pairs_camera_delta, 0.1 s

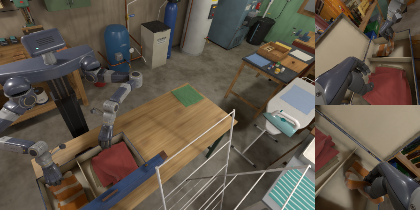R -562 435 984, -9 68 73, 61 61 -49, 3, tips 9 31 124, 21 48 125, 3 50 127, -13 49 123, -27 49 109. L -320 228 1028, -9 68 73, 20 -71 68, 29, tips 15 -24 124, 21 -69 126, 4 -69 126, -13 -70 122, -28 -71 110. Base. Camera 1235, 9 -68 -73

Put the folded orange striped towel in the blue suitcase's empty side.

R: position x=-7 y=+4 z=+16 rotation rx=+0.1 ry=+0.1 rz=+0.1 grip=-3 thumb thumb_x=+11 thumb_y=+41 thumb_z=-19 index index_x=-4 index_y=-22 index_z=-12 middle middle_x=+3 middle_y=-14 middle_z=-8 ring ring_x=+0 ring_y=-2 ring_z=-1 little little_x=+0 little_y=+0 little_z=+0 | L: position x=+0 y=+0 z=+0 rotation rx=+0.0 ry=+0.0 rz=+0.0 grip=-1 thumb thumb_x=+0 thumb_y=+0 thumb_z=+1 index index_x=+0 index_y=+0 index_z=+0 middle middle_x=+0 middle_y=+0 middle_z=+0 little little_x=+0 little_y=+0 little_z=+0 | base forward=+0 left=+0 turn_left=+0.0
